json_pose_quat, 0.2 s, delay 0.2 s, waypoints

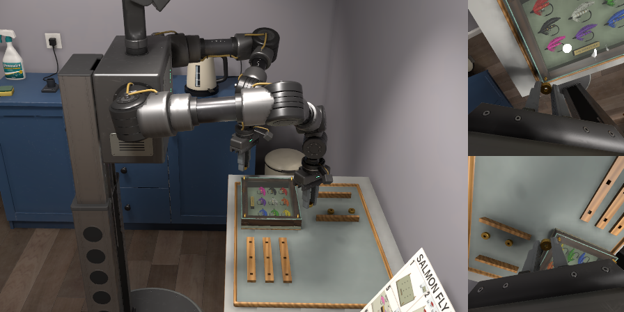R 570 -110 923, 1 0 -100, -82 -57 -1, 21. L 373 120 924, 0 0 -100, -59 -81 0, 21. Base. Camera 290 -1491 1850, 3 88 -48, 100 -2 1
{"right": {"position": [0.570, -0.110, 0.923], "rotation": [0.004, -0.886, 0.463, -0.003], "gripper": 0.021}, "left": {"position": [0.373, 0.120, 0.924], "rotation": [0.001, -0.951, 0.310, 0.001], "gripper": 0.021}, "base": [0.000, 0.000, 0.000]}

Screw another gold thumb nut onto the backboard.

{"right": {"position": [0.538, -0.110, 0.923], "rotation": [0.001, -0.956, 0.293, 0.001], "gripper": 0.000}, "left": {"rotation": [0.001, -0.952, 0.307, 0.001], "gripper": 0.000}, "base": [0.000, 0.000, -0.001]}
